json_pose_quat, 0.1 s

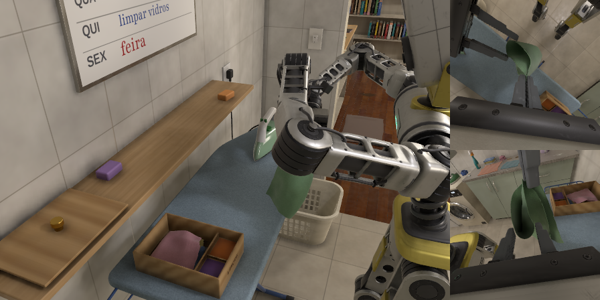R 335 -31 1122, -7 90 -44, 100 8 0, 38. L 359 40 1177, -3 -16 -99, -37 92 -14, 2. Base. Camera 236 941 1653, 30 -81 -50, -94 -33 -2
{"right": {"position": [0.335, -0.031, 1.122], "rotation": [0.390, -0.575, -0.623, -0.358], "gripper": 0.038}, "left": {"position": [0.359, 0.040, 1.177], "rotation": [0.030, 0.186, -0.979, 0.077], "gripper": 0.002}, "base": [0.000, 0.000, 0.000]}

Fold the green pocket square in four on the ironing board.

{"right": {"gripper": 0.035}, "left": {"gripper": 0.003}}
